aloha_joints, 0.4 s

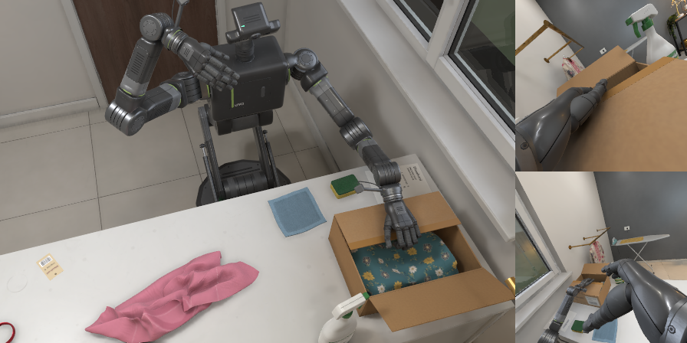R joints 124 42 -34 99 -86 93 -93, 351 -128 563, 15 82 -55, 98 -4 21, 96, tips 15 -12 123, 21 106 124, 4 106 125, -13 107 122, -28 104 102. L joints 69 22 -25 61 30 -51 12, 782 261 120, 47 -10 -88, -88 0 -47, 0, tips 64 -95 79, 23 -66 97, 5 -69 102, -13 -63 97, -30 -57 84. Torso joints 228. Camera 1321 -344 1401, -58 18 -80, 29 96 0
[1.208, 0.382, -0.444, 1.073, 0.516, -0.897, 0.217, 0.00, 0.064, -0.095, 0.079, 0.023, -0.066, 0.097, 0.005, -0.069, 0.102, -0.013, -0.063, 0.097, -0.030, -0.057, 0.084, 2.156, 0.736, -0.590, 1.731, -1.496, 1.626, -1.615, 1.00, 0.015, -0.012, 0.123, 0.021, 0.106, 0.124, 0.004, 0.106, 0.125, -0.013, 0.107, 0.122, -0.028, 0.104, 0.102, 0.228]

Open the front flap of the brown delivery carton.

[1.259, 0.431, -0.449, 1.205, 0.533, -1.022, 0.268, 0.00, 0.064, -0.095, 0.079, 0.022, -0.067, 0.097, 0.005, -0.068, 0.102, -0.013, -0.063, 0.097, -0.029, -0.057, 0.084, 2.155, 0.736, -0.590, 1.731, -1.496, 1.626, -1.615, 1.00, 0.015, -0.012, 0.123, 0.021, 0.106, 0.124, 0.004, 0.106, 0.125, -0.013, 0.107, 0.122, -0.028, 0.104, 0.102, 0.228]
